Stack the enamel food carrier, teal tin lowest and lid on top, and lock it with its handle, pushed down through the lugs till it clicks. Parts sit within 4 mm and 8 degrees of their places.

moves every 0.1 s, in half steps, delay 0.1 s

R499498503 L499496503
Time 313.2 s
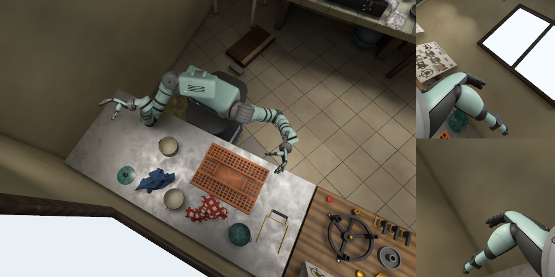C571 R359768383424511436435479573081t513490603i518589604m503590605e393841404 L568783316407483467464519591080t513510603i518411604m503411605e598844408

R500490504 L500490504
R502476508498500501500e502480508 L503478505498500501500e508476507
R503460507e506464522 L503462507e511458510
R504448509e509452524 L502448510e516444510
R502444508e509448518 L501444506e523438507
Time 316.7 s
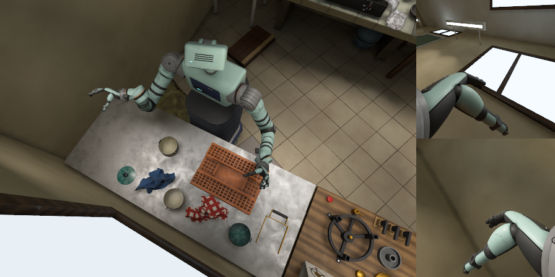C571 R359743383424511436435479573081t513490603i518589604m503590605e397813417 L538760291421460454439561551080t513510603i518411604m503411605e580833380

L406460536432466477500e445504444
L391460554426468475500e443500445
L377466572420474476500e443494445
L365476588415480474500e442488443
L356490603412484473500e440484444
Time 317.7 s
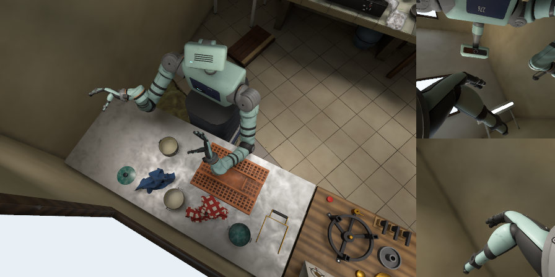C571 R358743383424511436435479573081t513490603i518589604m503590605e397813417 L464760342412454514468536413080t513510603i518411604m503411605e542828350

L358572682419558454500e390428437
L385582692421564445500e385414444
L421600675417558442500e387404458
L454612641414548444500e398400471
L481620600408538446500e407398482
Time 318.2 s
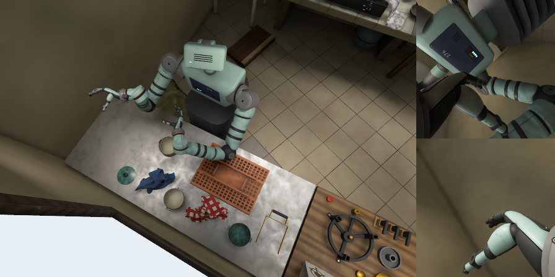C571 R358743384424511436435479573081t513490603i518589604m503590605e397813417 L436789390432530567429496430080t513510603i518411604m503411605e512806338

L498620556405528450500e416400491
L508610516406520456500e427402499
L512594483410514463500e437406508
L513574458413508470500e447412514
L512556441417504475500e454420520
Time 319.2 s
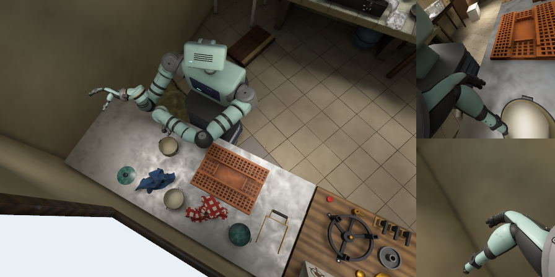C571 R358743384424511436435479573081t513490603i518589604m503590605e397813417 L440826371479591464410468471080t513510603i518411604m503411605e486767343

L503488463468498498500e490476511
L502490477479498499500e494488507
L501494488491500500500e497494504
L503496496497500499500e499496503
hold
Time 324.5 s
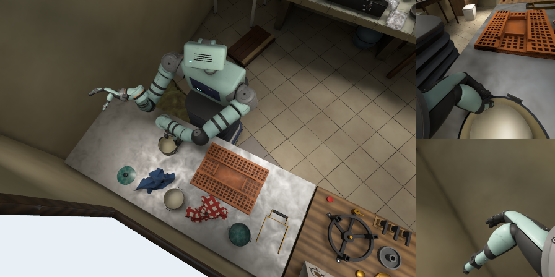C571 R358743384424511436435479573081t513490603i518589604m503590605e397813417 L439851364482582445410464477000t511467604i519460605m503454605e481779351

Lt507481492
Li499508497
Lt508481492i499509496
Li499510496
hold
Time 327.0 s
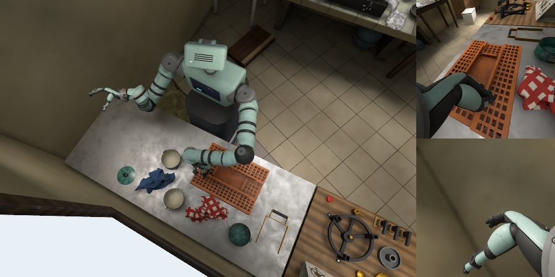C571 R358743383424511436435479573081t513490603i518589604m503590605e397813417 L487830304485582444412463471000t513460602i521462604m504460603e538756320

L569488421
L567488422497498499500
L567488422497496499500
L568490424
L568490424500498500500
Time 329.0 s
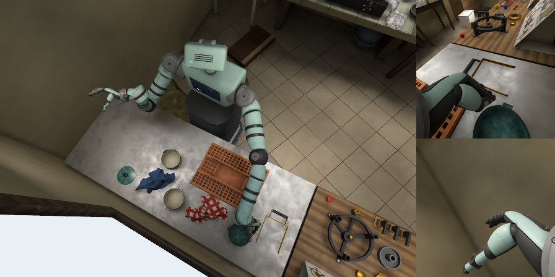C571 R359743383424511436435479573081t513490603i518589604m503590605e398813417 L547832235489582443414464464000t513460602i521462604m504460603e550769320

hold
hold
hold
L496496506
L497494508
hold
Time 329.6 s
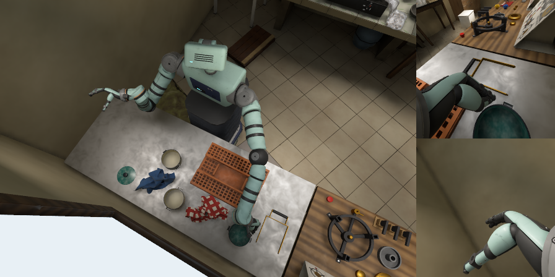C571 R359743383424511436435479573081t513490603i518589604m503590605e398813417 L546833235489582443414464464000t513460602i521462604m504460603e550769320

hold
L478496524500502500500t503495499i496506498m500495503
L456494547500506500500t499512503i498493502m500490503
L442492565500508500500t499518502i498482502m500485502
L431492575502510499500t500520501i500480502m500484501
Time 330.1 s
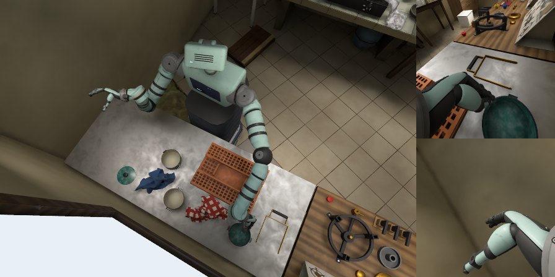C571 R359743383424511436435479573081t513490603i518589604m503590605e397813417 L540832242488581443413464467000t511465603i519460605m503453605e554765321

L427494579503510501500i501483500m500489500
L424494578503510501500t500507500i499491499
L422494579502510499500
L425494580502510499500t501500501
L425494580501510502500
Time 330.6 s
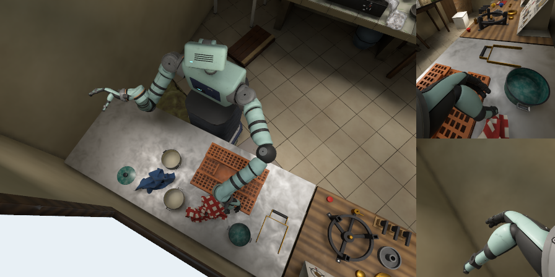C571 R358743383424511436435479573081t513490603i518589604m503590605e397813417 L519831262483582445410465475030t512482604i519440606m503439605e557757322

L425496580501512502500i499500500
L424496578502512499500
L424496578502510499500
L422496579502510499500
L424498578503510501500
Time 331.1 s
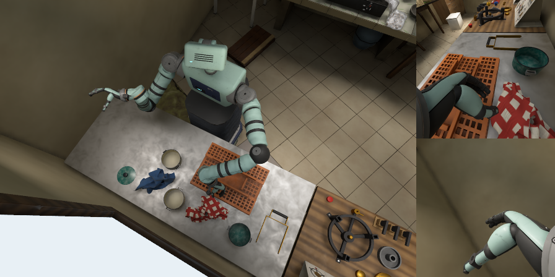C571 R358743383424511436435479573081t513490603i518589604m503590605e397813417 L498831284477582447408465484029t513481605i517440605m503439605e549755321

L426496577501510502500
L427496579500510500500
L427498579500510500500
L428498576500510500500
L426500577500512500500
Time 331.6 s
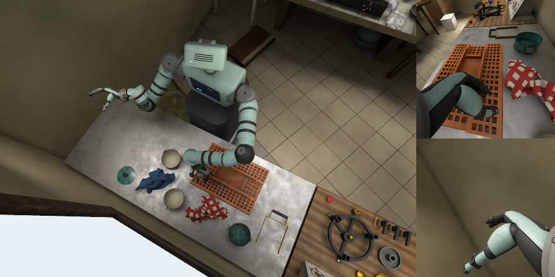C571 R358743383424511436435479573081t513490603i518589604m503590605e398813417 L477831305472582450407465493029t513481605i517440605m503439605e532756321

L426500577501512502500
L428500576501510502500
L428502576501510502500
L428506576500510500500
L430508573500510500500e426524535
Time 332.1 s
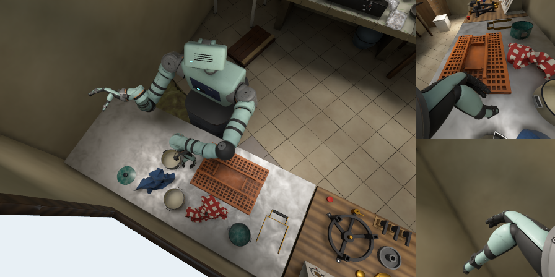C571 R358743384424511436435479573081t513490603i518589604m503590605e398813417 L454833328467582453406465504029t513481605i517440605m503439605e506759328

L444510560499508503500
L462514542499506503500
L482508522
hold
hold
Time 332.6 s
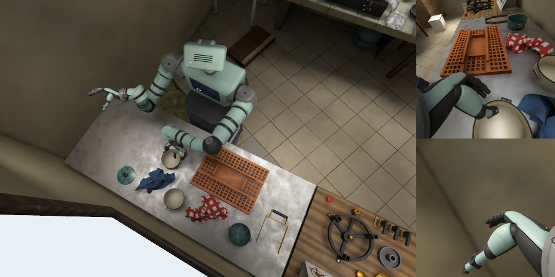C571 R358743384424511436435479573081t513490603i518589604m503590605e397814417 L444836338465581454407464508029t513481605i517440605m503439605e496763334

hold
L503498501500502500500
hold
L503500501t500496500i500503500m500503500
L504518500t500494500i500506500m500505500
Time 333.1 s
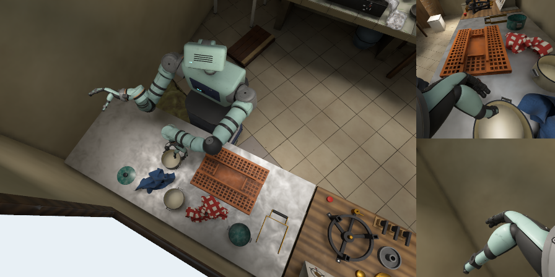C571 R358743384424511436435479573081t513490603i518589604m503590605e397814417 L444836338464582454407464509028t513481605i517440605m503440605e496763334

L504540500t500494500m500505500
L504548500t500494500i500506500m500505500
L505546502t500494500i500506500m500505500
L504540503t500494500i500506500m500505500
L503532501t500494500i500506500m500505500
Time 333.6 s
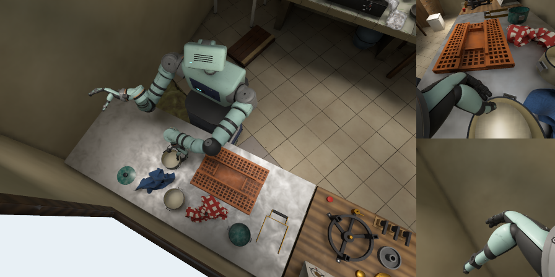C571 R358743384424511436435479573081t513490603i518589604m503590605e397814417 L445847338464582454407464509011t513472605i517449606m503447605e495770335

L503518501t500494500i500506500m500505500
Lt500494500i500507500m500505500
Lt500497499i500503499m500501500
Lt501489495i500506497m500503498
Lt502481491i499511494m500506496
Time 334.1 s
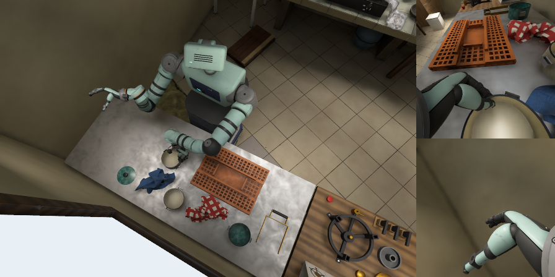C571 R358743384424511436435479573081t513490603i518589604m503590605e397814417 L445851338464582454407464509001t512467605i518456605m503451606e495774335

Lt503477489i499513494m500508496
Lt504479490i499512494
Lm501509496
hold
Li497510495
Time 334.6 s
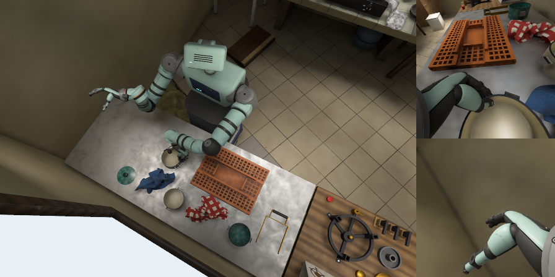C571 R358743384424511436435479573081t513490603i518589604m503590605e397814417 L445851338464582454407464509000t512465604i519458604m503452605e495774335

hold
hold
hold
L503498501
L505498497
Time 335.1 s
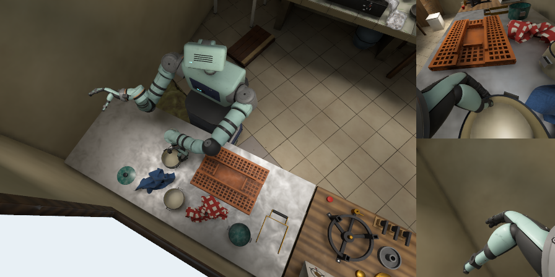C571 R358743384424511436435479573081t513490603i518589604m503590605e397814417 L445851338464582454407464509000t510465604i515457604m504452605e495774335

hold
hold
hold
Lt508479490i502509496m500507496
Lt509479490
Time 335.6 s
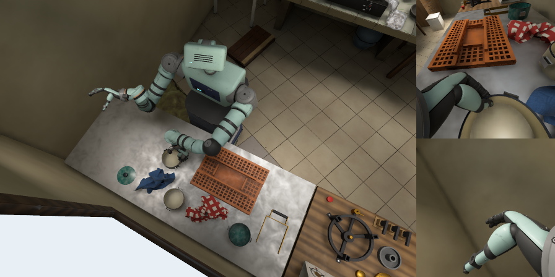C571 R358743384424511436435479573081t513490603i518589604m503590605e397814417 L445851337464582454407464509000t511465604i515457604m504452605e495774335

Lt509480490
Lt509480491
hold
Lt507480491i498511496
hold
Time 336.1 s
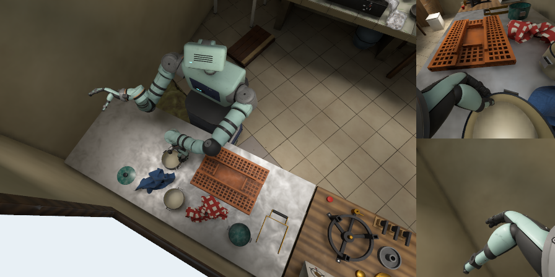C571 R358743384424511436435479573081t513490603i518589604m503590605e397814417 L445851337464582454407464509000t514465604i518456605m503452604e495774335

hold
hold
L504476500
L505452497
L513428490
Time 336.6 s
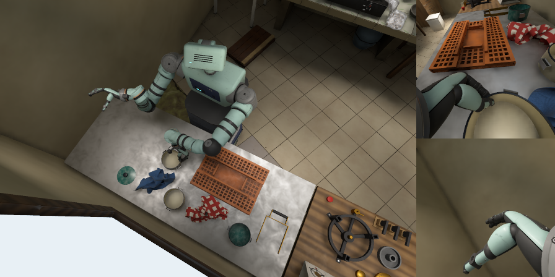C571 R358743384424511436435479573081t513490603i518589604m503590605e397814417 L445848337464582454407464509000t514465604i515456605m503453604e496772335

L524412480501498502500
L540412463502496499500e551442472
L553424448500494500500
L561438438500492500500
L566452433500492500500
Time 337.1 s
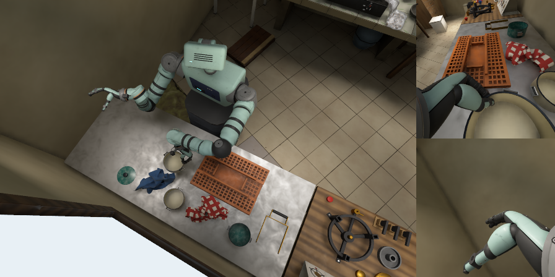C571 R358743384424511436435479573081t513490603i518589604m503590605e397813417 L455827327466582454407464506000t514465604i515456605m503453604e507757328

L569462430500494500500
L572470428500492500500
L574476427498492501500
L574482427498492501500
L574488427500492500500
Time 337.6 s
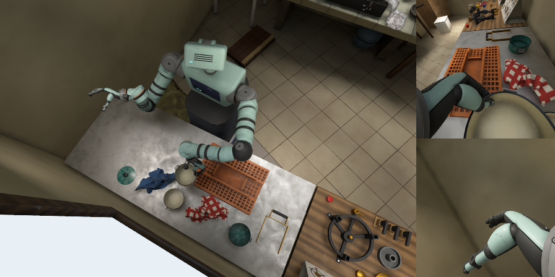C571 R358743383424511436435479573081t513490603i518589604m503590605e397813417 L474819307469582452407464500000t514465604i515456605m503453604e529748322

L572492428500492500500
L572494428497492499500
L574496427497492499500
L572500428500492500500
L572502428500492500500
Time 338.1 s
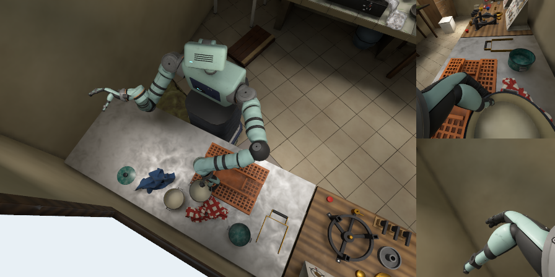C571 R358743383424511436435479573081t513490603i518589604m503590605e397813417 L495819286473582450407465493000t514465604i515456605m503453604e548747322

L574504427498492501500
L572506428498492501500
L572508428498494501500
L570508429498494501500
L570512429498492501500
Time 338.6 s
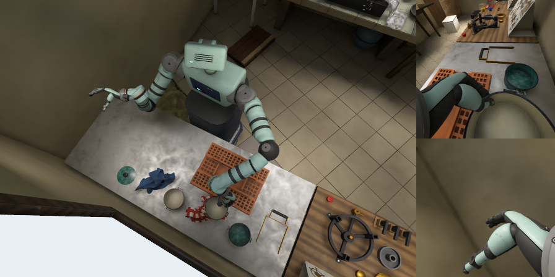C571 R359743383424511436435479573081t513490603i518589604m503590605e397813417 L517822263477582448408465485000t514465604i515455605m503453604e560751324

L569514430498492501500
L569516430498492501500
L569518430498492501500
L567522431497494499500
L564524434497494499500
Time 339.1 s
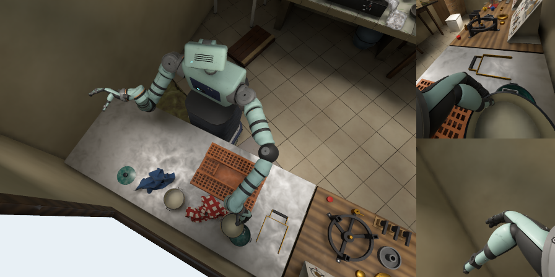C571 R359743383424511436435479573081t513490603i518589604m503590605e397813417 L536828245480582447409464479000t514465604i515455605m503453604e560757323

L549526448498494501500
L532522465498496501500
L516512486
hold
hold
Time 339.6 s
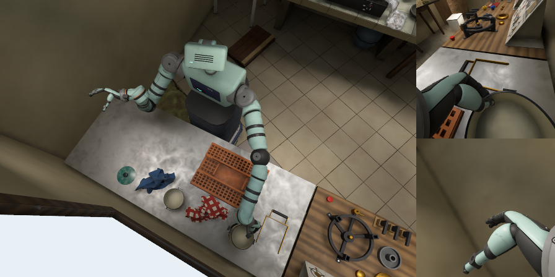C571 R359743383424511436435479573081t513490603i518589604m503590605e398813417 L546834234482582446410465476000t514465604i515455605m503453604e552768321

hold
hold
hold
hold
hold
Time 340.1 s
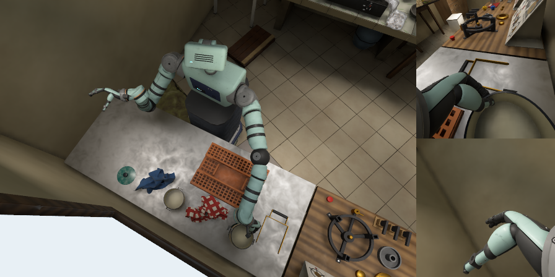C571 R359743383424511436435479573081t513490603i518589604m503590605e397813417 L546834234482582446409465476000t514465604i515455605m503453604e552769321

L498492505
L496492506
hold
hold
L498496505501502497500
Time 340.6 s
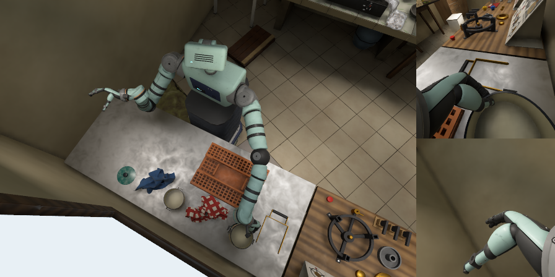C571 R359743383424511436435479573081t513490603i518589604m503590605e397813417 L545834234482582446409465476000t514465604i515455605m503453604e552768321

L499498507501506493500
L499500507499510489500
L498504505499510489500
L498510505501506493500
L498512505
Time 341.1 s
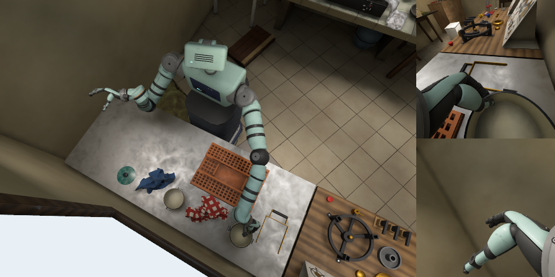C571 R359743383424511436435479573081t513490603i518589604m503590605e397813417 L545836234485584448406472482000t514465604i515455605m503453604e551769321

L500506504
hold
hold
hold
L499494503
L499492503499500498500
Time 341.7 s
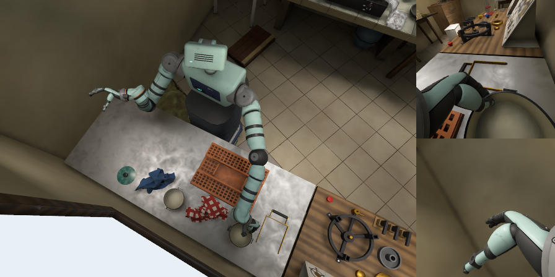C571 R358743383424511436435479573081t513490603i518589604m503590605e398813417 L545837235486584448405473482000t514465604i515455605m503454604e550770320

L499492503500500496500
L499492503500500496500
L499496503
L499498503
L500498504
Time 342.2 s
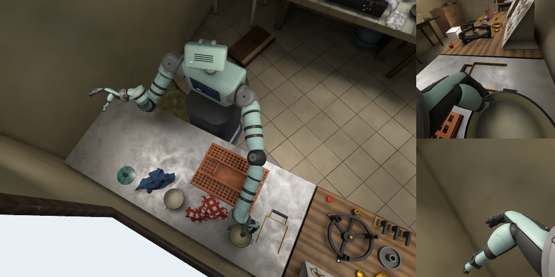C571 R359743383424511436435479573081t513490603i518589604m503590605e397813417 L545837234488585448405476482000t514465604i515455605m503454604e548771320

hold
L500496504500500500500
hold
L500498504t503484494i501509497m500504498
Lt501495498i500503499m500502499
L500498504500500500500t500501500i500499500m500499500
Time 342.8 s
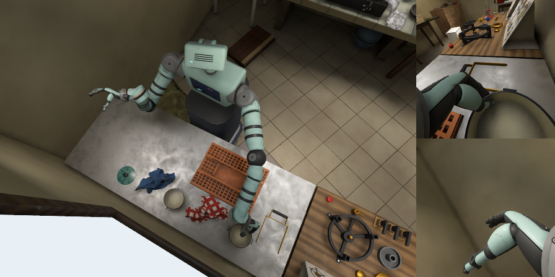C571 R358743383424511436435479573081t513490603i518589604m503590605e397813417 L545838234489585448404476482000t514465604i516455606m503454604e548771320

Li499499500
Lt501501500i499498500m500497500
Lt500502500i499497500m500497500
Lt500506500i500492500m500494501
Lt499512500i501489500m500491501
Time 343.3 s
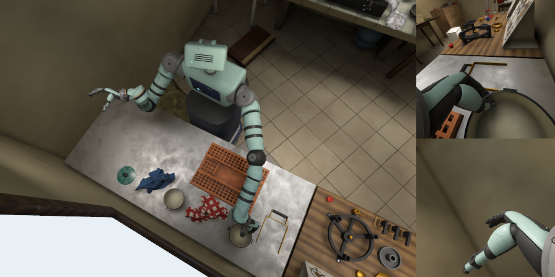C571 R359743383424511436435479573081t513490603i518589604m503590605e397813417 L545838234489585448404476482006t514469605i514451606m503450604e548771320

Lt499515500i502488500m500486501
Lt499518500i502487500m500483501
Lt500519500i502485500m500481501
Lt500518500i501480500m500479501
L499480503t500493500i501505500m500507500
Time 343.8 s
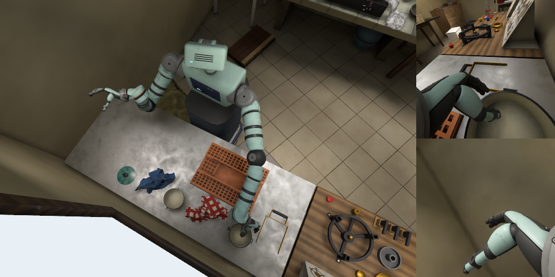C571 R359743383424511436435479573081t513490603i518589604m503590605e397813417 L545838234489585448404476482056t513495605i517428606m503424606e548771320

L499456503i501512499m500515499
L494430507500502500500m500516499
L485406510502506499500t500494499
L467402514504514498500
L443414520505520497500
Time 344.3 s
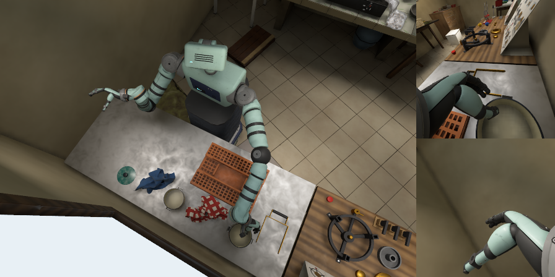C571 R359743383424511436435479573081t513490603i518589604m503590605e397813417 L542821235487585449404477485030t513482605i518439605m503439605e551762321

L424432527508528498500
L413452530510534498500
L404472532508536498500
L401488534509538500500
L401498534508538503500
